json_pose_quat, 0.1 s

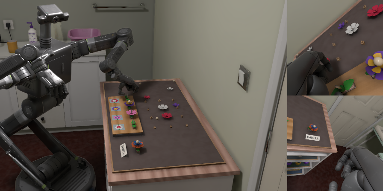R 400 -342 260, 0 0 -100, 100 0 0, 14, tips 17 27 106, 18 67 108, 6 43 74, -10 40 66, -21 39 60. L 452 198 68, 3 8 -100, -76 -64 -7, 29, tips 15 -16 108, 16 -78 109, 6 -43 72, -10 -40 64, -21 -39 58. Base. Camera 1296 -1310 893, -40 81 -43, 89 45 2
{"right": {"position": [0.400, -0.342, 0.260], "rotation": [0.002, -0.707, -0.707, -0.002], "gripper": 0.014, "thumb": [0.017, 0.027, 0.106], "index": [0.018, 0.067, 0.108], "middle": [0.006, 0.043, 0.074], "ring": [-0.010, 0.040, 0.066], "little": [-0.021, 0.039, 0.060]}, "left": {"position": [0.452, 0.198, 0.068], "rotation": [0.041, -0.906, 0.422, 0.003], "gripper": 0.029, "thumb": [0.015, -0.016, 0.108], "index": [0.016, -0.078, 0.109], "middle": [0.006, -0.043, 0.072], "ring": [-0.010, -0.040, 0.064], "little": [-0.021, -0.039, 0.058]}, "base": [0.000, 0.000, 0.000]}

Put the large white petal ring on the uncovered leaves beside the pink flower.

{"right": {"ring": [-0.010, 0.041, 0.066]}, "left": {"position": [0.491, 0.202, 0.097], "rotation": [0.032, -0.897, 0.442, 0.001], "gripper": 0.034, "thumb": [0.015, -0.013, 0.110], "index": [0.015, -0.080, 0.110], "middle": [0.006, -0.043, 0.073], "ring": [-0.010, -0.040, 0.066], "little": [-0.022, -0.040, 0.059]}}
